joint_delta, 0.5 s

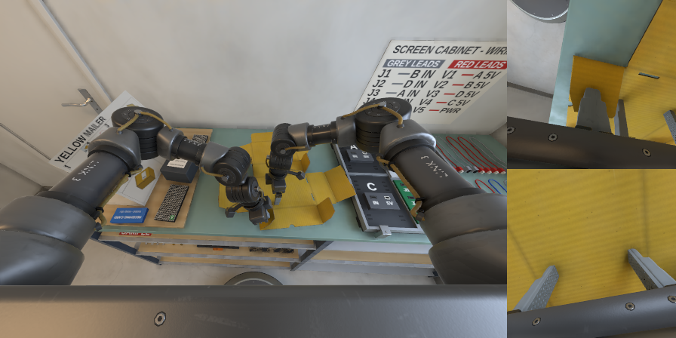R joints 85 10 -114 89 -65 -4 75, 498 -92 15, 0 0 -100, -100 -8 0, 100. L joints 82 6 -108 113 -54 -22 105, 373 -47 52, 3 -37 -93, 100 9 0, 0. Torso joints 819. Base. Head 0 52. Camera 122 0 648, 62 0 -79, 0 -100 0

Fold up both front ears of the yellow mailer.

R487498493485512494488500 L454477487430529489444500 T499 B500500500
